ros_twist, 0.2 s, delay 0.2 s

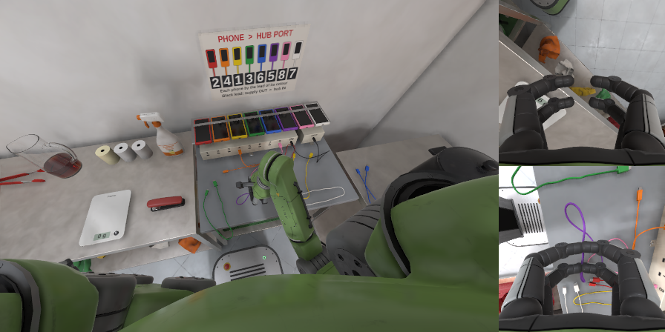R 346 -88 126, 18 16 -97, 98 -4 17, 0, tips 17 -3 130, 18 5 131, -18 6 132, -18 -6 131. L 175 555 103, 0 0 -100, -71 71 0, 21, tips 18 18 131, 18 -18 130, -18 -19 130, -18 19 131. Base. Camera 98 -13 740, 52 -11 -85, -20 -98 0

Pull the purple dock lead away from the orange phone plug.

right_twist: {linear: {x: 0.011, y: 0.091, z: -0.114}, angular: {x: 0.05, y: 0.16, z: -0.01}}
right_gripper: {position: 0.000}
right_thumb: {thumb_x: 0.000, thumb_y: 0.000, thumb_z: 0.000}
right_index: {index_x: 0.000, index_y: 0.000, index_z: 0.000}
right_middle: {middle_x: 0.000, middle_y: 0.000, middle_z: 0.000}
right_ring: {ring_x: 0.000, ring_y: 0.000, ring_z: 0.000}
left_twist: {linear: {x: 0.000, y: 0.000, z: 0.000}, angular: {x: 0.00, y: 0.00, z: 0.00}}
left_gripper: {position: 0.020}
left_thumb: {thumb_x: 0.000, thumb_y: 0.000, thumb_z: 0.000}
left_index: {index_x: 0.000, index_y: 0.000, index_z: 0.000}
left_middle: {middle_x: 0.000, middle_y: 0.000, middle_z: 0.000}
left_ring: {ring_x: 0.000, ring_y: 0.000, ring_z: 0.000}
cmd_vel: {linear: {x: 0.000, y: 0.000}, angular: {z: 0.00}}
